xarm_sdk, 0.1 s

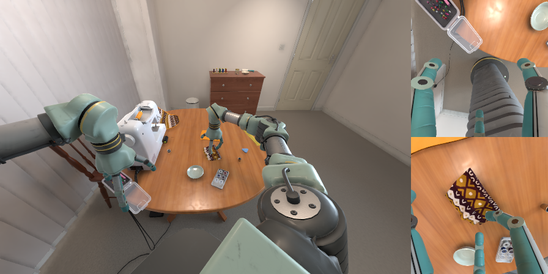R 488 -550 63, 1 -1 -100, -99 12 -1, 96, tips 0 -110 128, 18 10 147, -33 19 147. L 444 -88 233, 0 0 -100, 0 -100 0, 142, tips 0 82 147, 71 -41 147, -71 -41 147. Camera 87 -66 612, 56 -58 -60, -72 -70 0
right.set_servo_cartesian([487.6, -550.0, 62.5, -179.6, -0.4, -97.0])
right.set_gripper_position(576)
right.move_thumb(0.0, -109.7, 128.0)
right.move_index(18.3, 10.4, 146.9)
right.move_middle(-32.9, 18.5, 146.6)
left.set_servo_cartesian([444.2, -87.6, 233.3, -180.0, 0.2, 0.2])
left.set_gripper_position(850)
left.move_thumb(0.0, 82.0, 146.6)
left.move_index(71.1, -41.0, 146.5)
left.move_middle(-71.1, -41.0, 146.5)

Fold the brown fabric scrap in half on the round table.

right.set_servo_cartesian([483.8, -544.3, 23.9, -179.0, -0.3, -88.0])
right.set_gripper_position(577)
right.move_thumb(0.0, -109.5, 128.5)
right.move_index(18.3, 10.2, 147.1)
right.move_middle(-33.4, 19.0, 147.4)
left.set_servo_cartesian([444.3, -87.6, 233.3, -180.0, 0.1, 0.2])
